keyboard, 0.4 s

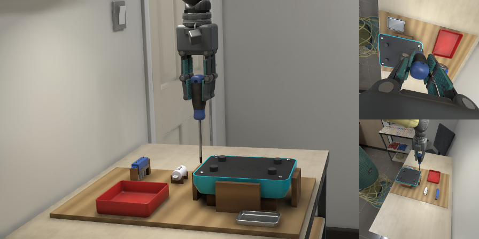R 35 206 1292, -1 100 0, -93 -1 38, 31. Base. Camera 1339, -1 20 98, 100 4 0

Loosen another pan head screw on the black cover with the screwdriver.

> d1 f6 e1 x31
